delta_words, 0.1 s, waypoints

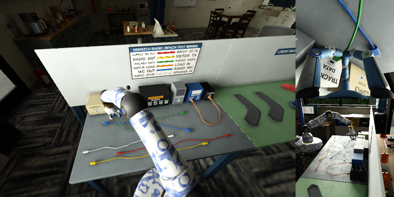R -250 690 583, -3 96 26, -95 5 -32, 2, tips 0 -14 133, 2 2 133, -8 6 133. Base. Head -10 42. Camera 722, 0 67 74, 100 0 0

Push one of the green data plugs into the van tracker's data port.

R right 1 up 2 tipaway 2 ccw 1 tipright 1 close 2t500505497i494496496m506496496 B500500500 E501500
